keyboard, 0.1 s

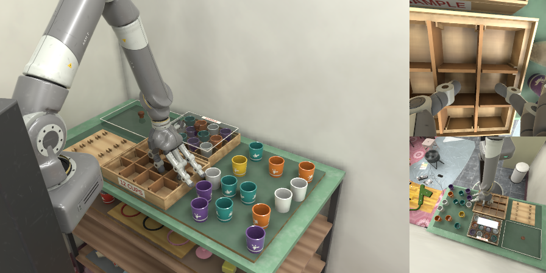R -156 775 1045, 6 100 -5, 79 -8 -61, 64, tips 0 -44 176, 30 121 160, 0 43 178, -30 121 160. Base. Camera 835, -2 52 85, 100 5 0

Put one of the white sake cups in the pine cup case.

> r5
